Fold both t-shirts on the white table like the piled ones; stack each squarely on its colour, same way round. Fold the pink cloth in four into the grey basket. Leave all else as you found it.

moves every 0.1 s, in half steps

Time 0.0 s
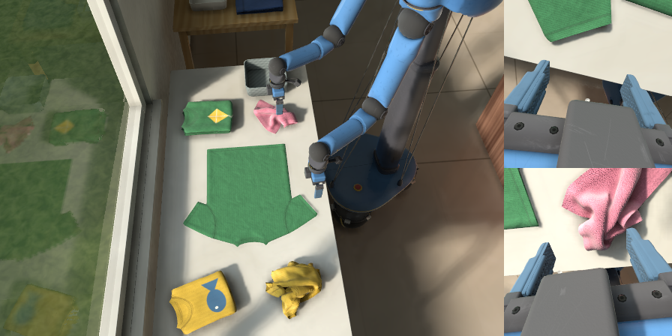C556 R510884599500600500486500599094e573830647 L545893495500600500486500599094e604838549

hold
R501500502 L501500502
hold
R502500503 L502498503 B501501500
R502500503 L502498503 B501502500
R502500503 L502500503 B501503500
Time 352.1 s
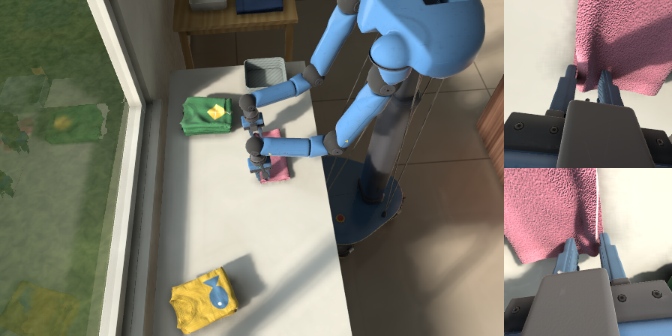C556 R485915580512599502402512487030e551853613 L492916522512599501598488513030e565855521

R487500498500500504500 L488500500500500504500
R482500497499500505500 L480498498499500505500
R476500498499500505500 L476500495499500505500
R470500497499500505500 L473500497499500505500
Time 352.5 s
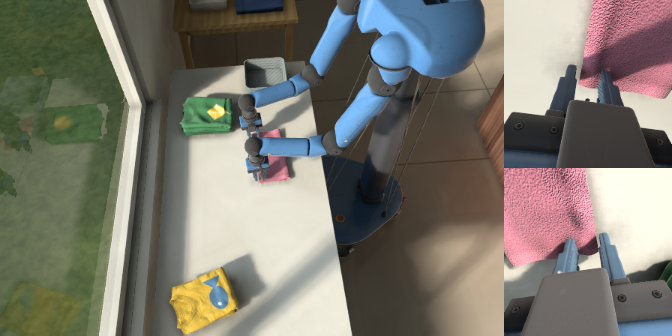C556 R481916580508600501401508487030e549853612 L489916521508600501599492513030e564854521

R470500497500500507500 L470500497500500507500
R483500498 L480500498
hold
hold
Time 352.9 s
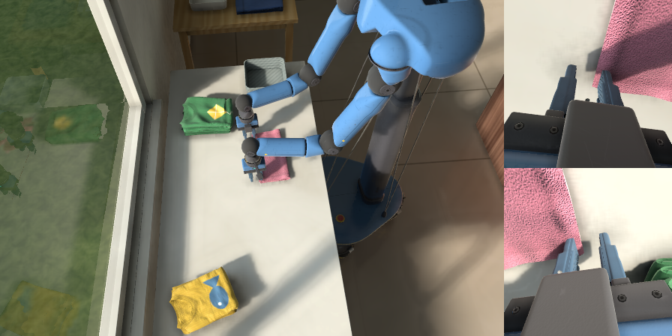C556 R477916579505600501401505487030e547852612 L484916521505600500599495513030e561853521

hold
hold
R499482498499492503500 L503480501499490503500
R500464496498482504503 L503462501499482505500
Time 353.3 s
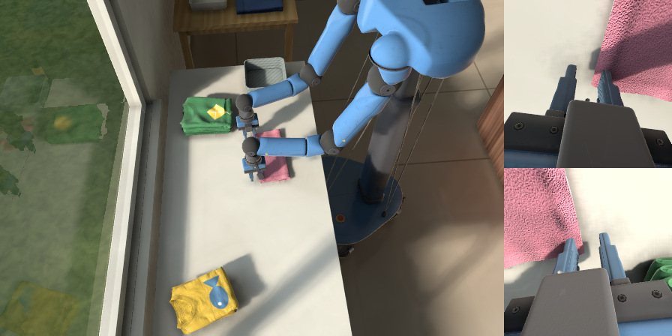C556 R477915579505600501401505486030e547852612 L485915521505600500599495514030e562854521

R502460492499480505500 L505460501499480505500
R503466489499480505500 L507466500499480505503
R504476486499474503500 L510476501500476504500
R503484485500470500500 L510486501502470503500
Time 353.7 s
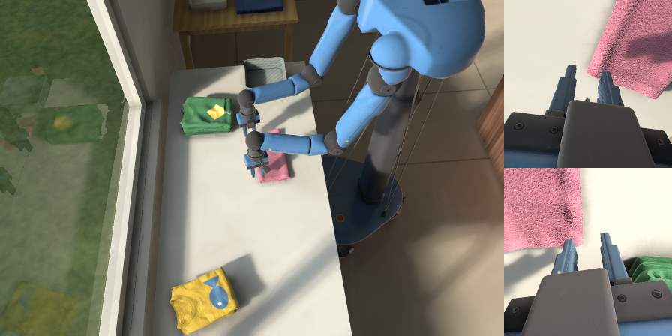C556 R477907577501600500405501468033e549852612 L486907521500600500595500532033e566855521

R502486480502468499500 L514490501503468501500
R504488475502468499500 L522490501503466501500
R505488469502466499500 L528490500503466501500
R507488465502466499500 L531490501503466501500
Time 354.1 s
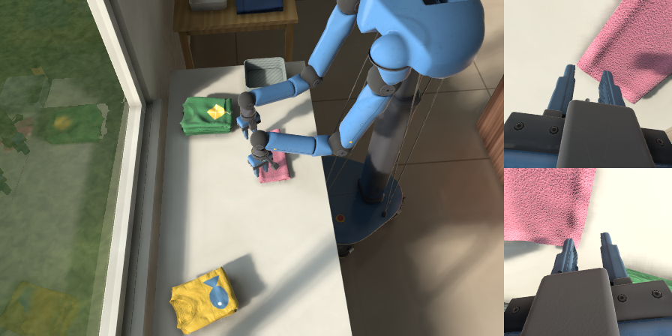C556 R478904572501600502416502445033e548851609 L490905521499600502584500555033e571857521

R509490460502466499500 L534492503503466501500
R507492456502466499500 L536492502503466501500
R508492454502466499500 L538492501502468499500
R509492453502466499503 L539494503503468498500
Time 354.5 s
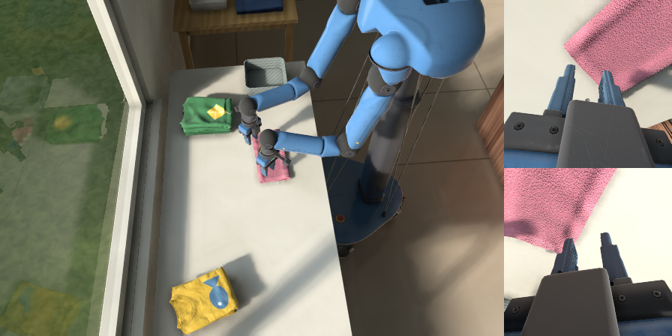C556 R480902562501600504434503425033e546849604 L498903522498600503567499575033e578859520

R510492450500466500500 L539496503504466500500
R509494448500466500500 L538496501503466501500
R511494447502466499500 L538496501503466501500
R511494447502468499500 L536496502503466501500
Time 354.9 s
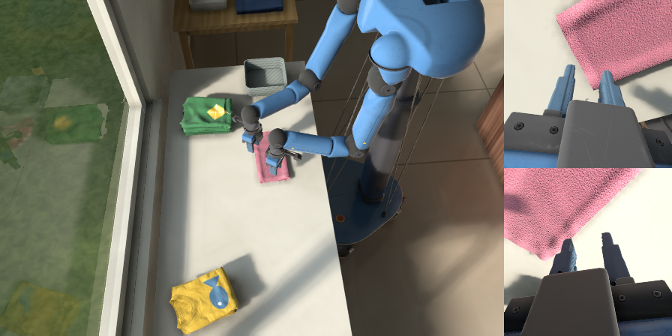C556 R482901551500600505455505411036e544846598 L507902522496600505545497589033e587860520

R509496448502468499500 L533496501503466501500
R509498448502466499500 L530498503503466501503
R510498450502466499500 L524498502503466501500
R512498453502468499500 L520500502503468501500
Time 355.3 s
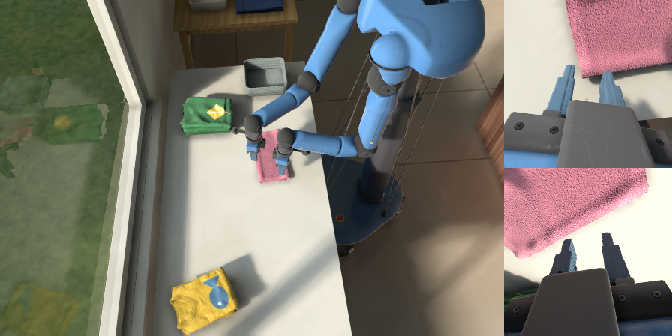C556 R484901540500600507480507402036e543842590 L513901523494600506520496598036e595860521

R510498454502472499500 L515500503504474500500
R510500454504476500500 L515500505506478499500
R514502452506478499500 L512498505509478499500
R514502452506478499500 L511500503509478499500
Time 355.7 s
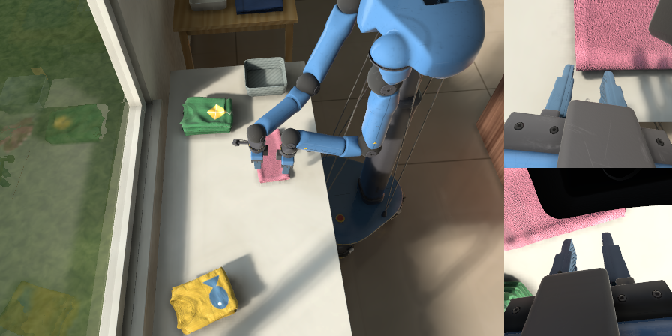C556 R487901529499599510499510401036e541837582 L516901524493599509501491600036e599860521

R514502452506478499500 L509500504507478500500
R513502455506480499500 L508500505507480500500
R509500472502488499500 L505500504504488500500
hold
